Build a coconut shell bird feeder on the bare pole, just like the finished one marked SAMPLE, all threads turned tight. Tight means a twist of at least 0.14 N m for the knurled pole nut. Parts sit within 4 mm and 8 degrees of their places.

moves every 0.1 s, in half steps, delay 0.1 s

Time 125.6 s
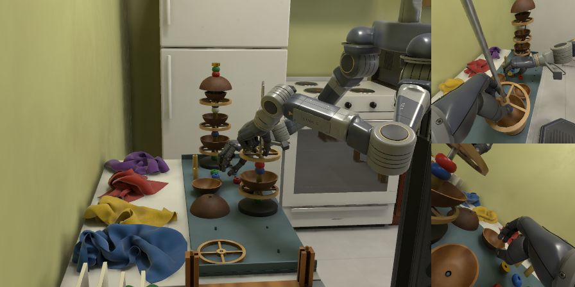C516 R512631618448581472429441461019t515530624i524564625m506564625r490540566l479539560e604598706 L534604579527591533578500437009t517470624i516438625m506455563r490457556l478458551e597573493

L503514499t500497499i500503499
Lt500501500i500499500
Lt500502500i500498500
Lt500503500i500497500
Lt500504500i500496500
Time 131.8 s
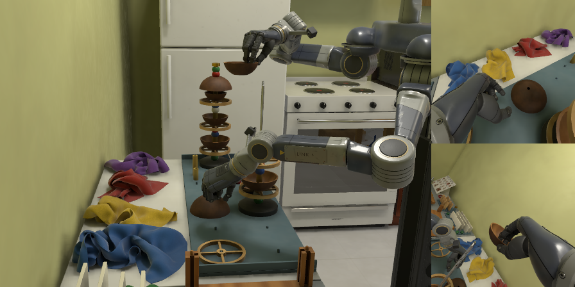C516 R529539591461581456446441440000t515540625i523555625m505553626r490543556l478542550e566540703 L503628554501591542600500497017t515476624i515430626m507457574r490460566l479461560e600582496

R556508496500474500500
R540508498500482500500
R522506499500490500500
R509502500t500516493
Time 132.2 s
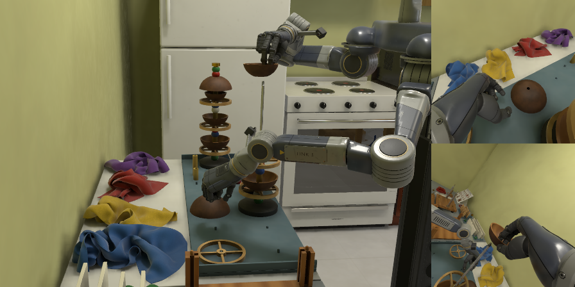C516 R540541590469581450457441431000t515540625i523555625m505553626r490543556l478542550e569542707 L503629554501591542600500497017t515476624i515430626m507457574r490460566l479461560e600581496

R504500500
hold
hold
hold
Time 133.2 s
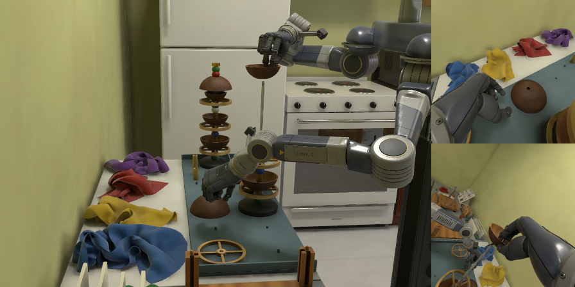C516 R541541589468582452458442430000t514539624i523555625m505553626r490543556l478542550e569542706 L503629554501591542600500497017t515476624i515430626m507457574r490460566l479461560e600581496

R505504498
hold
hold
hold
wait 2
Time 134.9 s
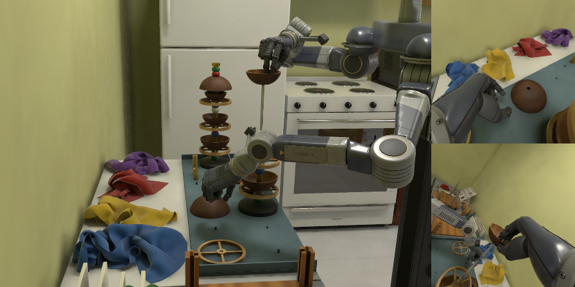C516 R541545588467582453459443429000t514539624i523555625m505553626r490543556l478542550e568543706 L503629554501591542600500497017t515476624i515430626m507457574r490460566l479461560e600581496

hold
hold
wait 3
R502510501e502502501
R502524501e501512503
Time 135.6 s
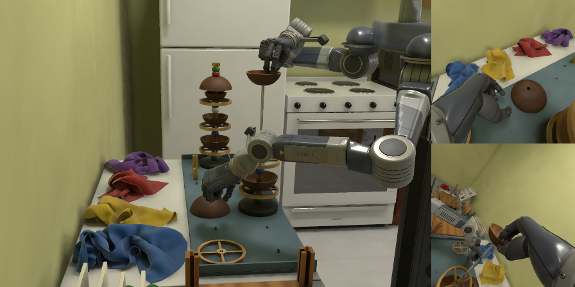C516 R541546588467582453459443429000t514539624i523555625m505553626r490543556l478542550e568544706 L503629554501591542600500497017t515476624i515430626m507457574r490460566l479461560e600581496

R502546501e505532504 Le497498501
R504566502
R504584502
R504594502
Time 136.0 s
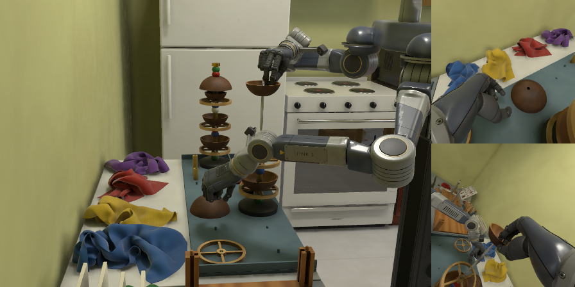C516 R541555588467582453459443429000t514539624i523555625m505553626r490543556l478542550e570550707 L503629554501591542600500497017t515476624i515430626m507457574r490460566l479461560e600581496

R502598501e524578504
R504598502e531574503
R504598500t501515494i499491496m500491495e537578501
R504596500e541576496
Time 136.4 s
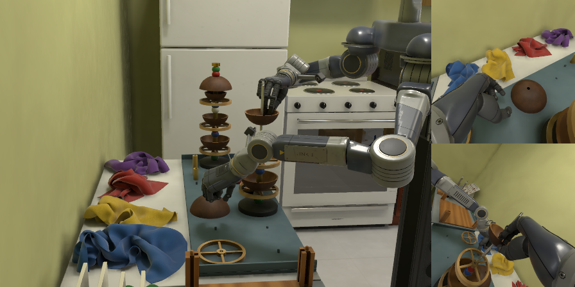C516 R541577589467582453459443429000t514539624i523555625m505553626r490543556l478542550e575568708 L503629554501591542600500497017t515476624i515430626m507457574r490460566l479461560e600581496

R504588502e541564496
R502576501e537550496
R503554499e523530497
R504532502t500513496i498495498m500494497e514516498
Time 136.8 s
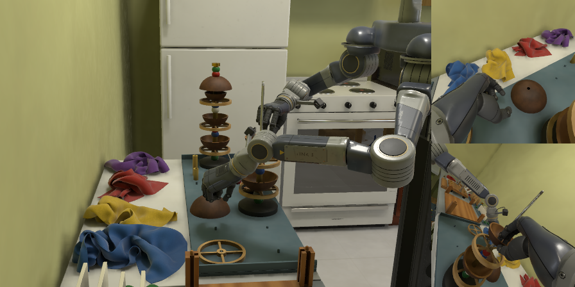C516 R541596588467582453459443429000t515538624i524554625m506553625r490543556l478542550e584583707 L503628554501591542600500497017t515476624i515430626m507457574r490460566l479461560e600581496

R504514502t500504499i499498499m500498499e504506500
Rt500499500i500501500m500501500e498500499
Rt500498500i501502500m500502500
Rt500497500i501503500m500503500
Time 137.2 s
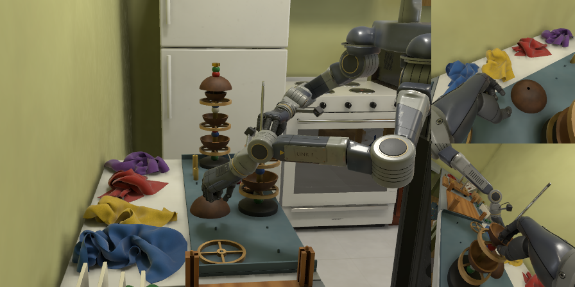C516 R541601588467582453459443429002t514537624i523555625m506553625r490543556l478542550e586585707 L503629554501591542600500497017t515476624i515430626m507457574r490460566l479461560e599581496

Rt500496500i500504500m500504500
Rt500493500i500507500m500509500r500498504l500498504
Rt501495500l500499503
Rr500498507l501498506
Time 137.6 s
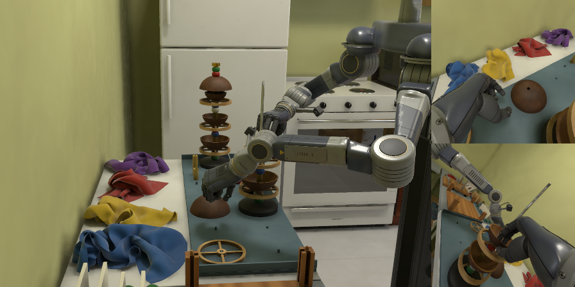C516 R541600588467582453459443429011t514533624i524559625m506559625r490543556l478541551e586585707 L503628554501591542600500497017t515476624i515430626m507457574r490460566l479461560e599581496

Rr500500504l500499503
Rr500500504
Rr500500502l500500502
Rr500500502
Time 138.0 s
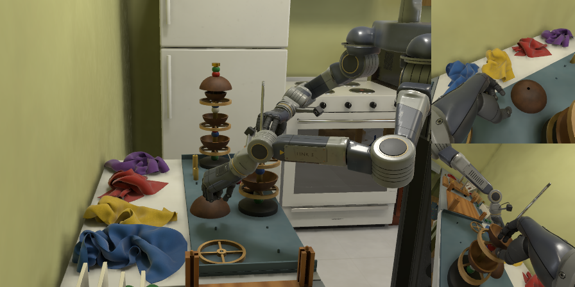C516 R541600588467582453459443429019t515530624i524563625m506564625r490541563l478539556e586585707 L503629554501591542600500497017t515476624i515430626m507457574r490460566l479461560e599581496

R502500501500498500500r500500502
Rl501500502
Rr500499501
R504496502r500499501
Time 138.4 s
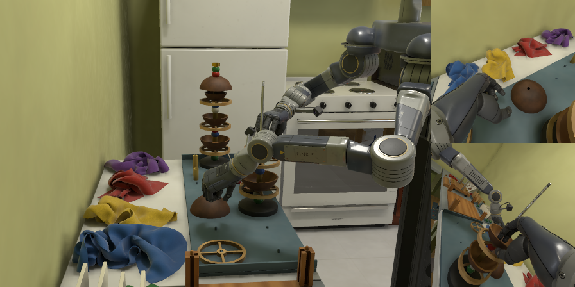C516 R541601588468582453459443429019t515530624i524563625m506564625r490541565l479539559e586584707 L503629554501591542600500497017t515476624i515430626m507457574r490460566l479461560e599581496

R506486507
R510476513
R514466522502502501500
R516460529501504498500
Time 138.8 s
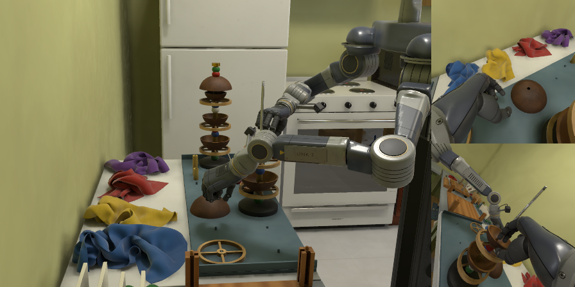C516 R542597590468582453459443429019t515530624i524563625m506564625r490540566l479539559e586582709 L503629554501591542600500497017t515476624i515430626m507457574r490460566l479461560e599581496

R503474538502510495500
R486494551506516492500
R473512562508524486500
R467522571507530484500
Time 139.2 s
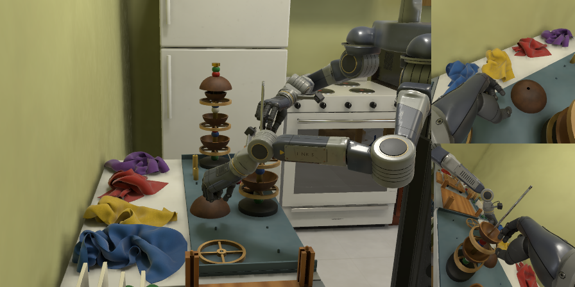C516 R541593600467585459450447431019t515530624i524563625m506564625r490540566l479539559e589577714 L503628554501591542600500497017t515476624i515430626m507457574r490460566l479461560e599581496

R466526572505534483500
R470526572506534481500 L502496501
R475526572506534481500 L502488505498500499500
R477524571505534483500 L499474513496498498500
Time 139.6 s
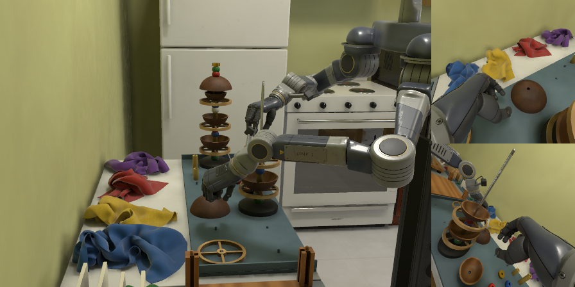C516 R534599616471591470428459445019t515530624i524563625m506564625r490540566l479539559e597577718 L503628555501591542600500497017t515476624i515430626m507457574r490460566l479461560e599581496

R484520572505536485500 L495452526495496496500
R489518574502536486500 L494430539493496495500
R495516575502536486500e534502508 L495416546492494494500e449442510
R500516574502536486500e529498508 L494408552492494494500e442434518
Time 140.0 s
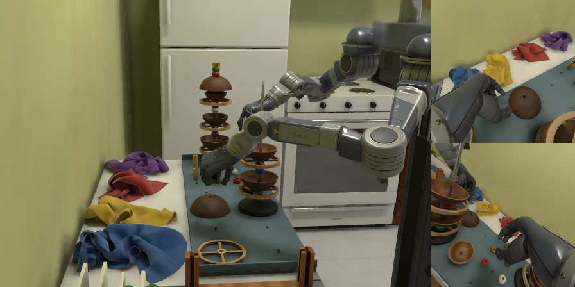C516 R531604632476595479411470466019t515530624i524563625m506564625r490540566l479539559e604580719 L502617561503592538600497500017t515476624i515430626m507457574r490460566l479461560e594575497

R503514571500536485500 L494406554492494492500e440434526
R506512570499536487500 L495408557492492492500e442432533
R508508571499536488500 L497410560492490494500
R508508571497536488500 L500412564491490496500
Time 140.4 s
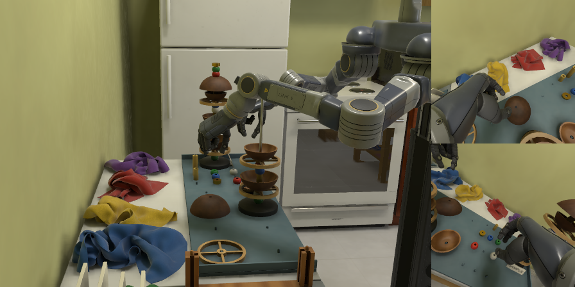C516 R531607649481597485402479492019t515530624i524563625m506564625r490540566l479539559e612580721 L500597572506594533599492506017t515476624i515430626m507457574r490460566l479461560e582561501

R508508571496536489500 L505416568493490497500
R506510570494536489500 L511424575494488499500e454436559
R503510567493536490500e524504500 L520440583494484504500
R500508564490536493500e524506495 L530456590494482508500
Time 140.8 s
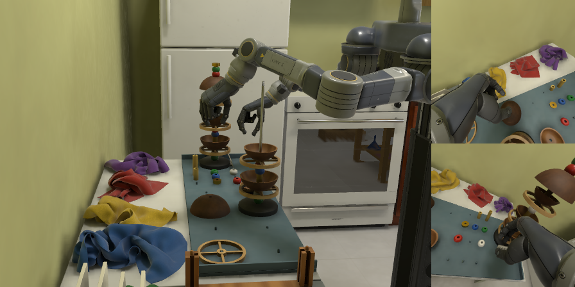C516 R533610664485598485403488520019t515530624i524563625m506564625r490540566l479539559e620582721 L502580588504596528598491516017t515476624i515430626m507457574r490460566l479461560e571547512

R495508561488536497500e521512492 L539482594494480513500
R493510556488536497500e516518489 L546506593496478518500
R490512552487536499500e512520488 L545528590497478521500
R486512551486536502500e511522485 L539546585498478519500
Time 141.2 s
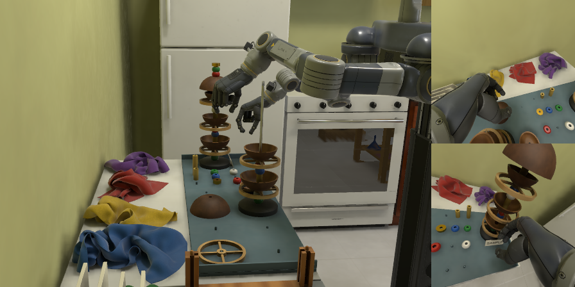C516 R531612677483597480411494546019t515530624i524563625m506564625r490540566l479539559e625585720 L509577608489596524595503531017t515476624i515430626m507457574r490460566l479461560e565540527

R484512550485536504500e507524484 L529566578501478518500
R484510546485536504500 L516576568502480516500
R484510541486532507500 L497582556504482511500
R485510535490528509500 L478586545508484506500
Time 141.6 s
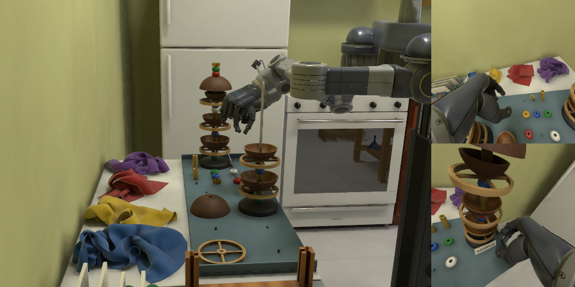C516 R527615688474593474427499568019t515530624i524563625m506564625r490540566l479539559e628590716 L513592625474594521588514545017t515476624i515430626m507457574r490460566l479461560e561545546

R489506526493522506500 L459586532510488502500
R494502515497514503500 L446584522512490499500e508546541
R498500504499506502500 L437582514513492495500e510538533
R501500498 L432578509516494494500e511540535
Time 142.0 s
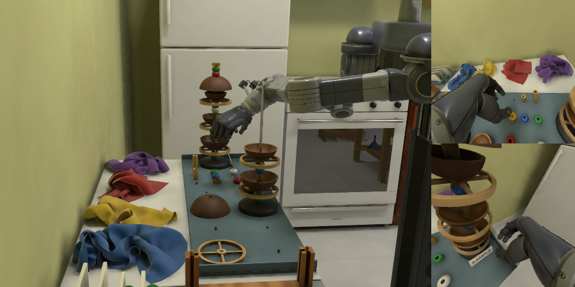C516 R524616693467591474437500578019t515530624i524563625m506564625r490540566l479539559e628594713 L503611633472592526583510554017t515476624i515430626m507457574r490460566l479461560e562556558

L437570505514494493500e513538534
L444560504513496495500e514532537
L462544503e512522532
L478526501504500500500
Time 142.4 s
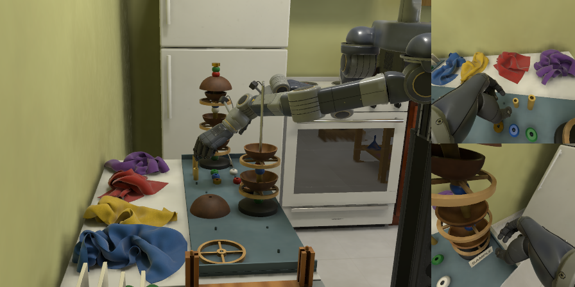C516 R524616693467591474438500578019t515530624i524563625m506564625r490540566l479539559e628594713 L490626635475591533581501558017t515476624i515430626m507457574r490460566l479461560e564564566

L492510499
L499502497
hold
hold
hold
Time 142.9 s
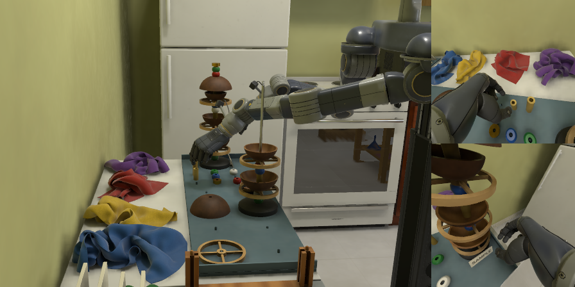C516 R524616693467591474437500578019t515530624i524563625m506564625r490540566l479539559e628594713 L488629635475591534581501558017t515476624i515430626m507457574r490460566l479461560e566566569

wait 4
R502496496 L503496497
hold
hold
L502498496
hold
L501500498
L499510502
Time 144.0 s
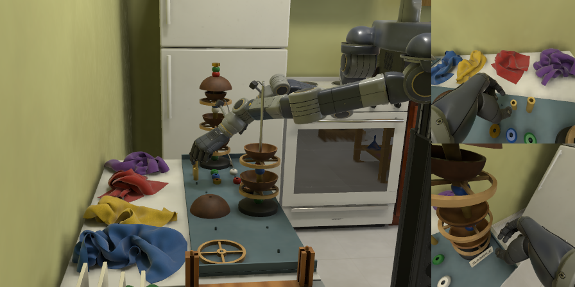C516 R524616693467591474437500578019t515530624i524563625m506564625r490540566l479539559e628594713 L488629635475591534581501558017t515476624i515430626m507457574r490460566l479461560e565566569

L497520507
L493530512501498498500
L490536513
L493534512
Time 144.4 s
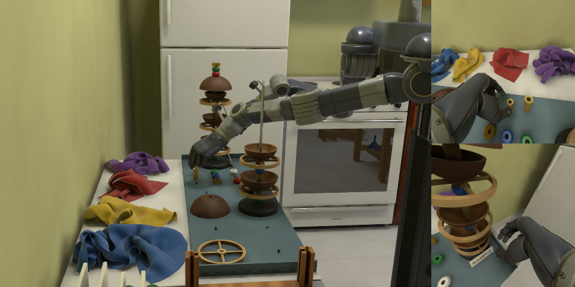C516 R524616693467591474437500578019t515530624i524563625m506564625r490540566l479539559e628594713 L486634637476591534581500559017t515476624i515430626m507457574r490460566l479461560e568568574

L497524507
R503498497 L501510503
L503502499
hold
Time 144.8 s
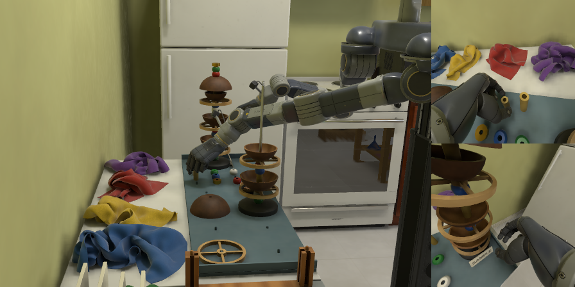C516 R524616693467591474437500578019t515530624i524563625m506564625r490540566l479539559e628594713 L485639639476591534581500559017t515476624i515430626m507457574r490460566l479461560e572570582

Lt500496500i500505500
Li500506500
Lt500496500i500506500
Lt500496500i501506500
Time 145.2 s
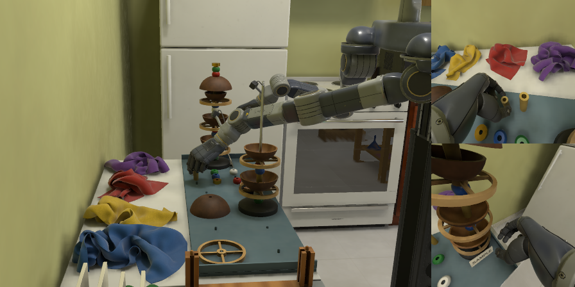C516 R524616693467591474437500578019t515530624i524563625m506564625r490540566l479539559e628594713 L485639639476591534581500559012t515472624i515435626m507457574r490460566l479461560e572570583

Lt500496500i501506500
Li501506500
Lt500496500i501506500
Lt500497499i500504498m500500499l500500499
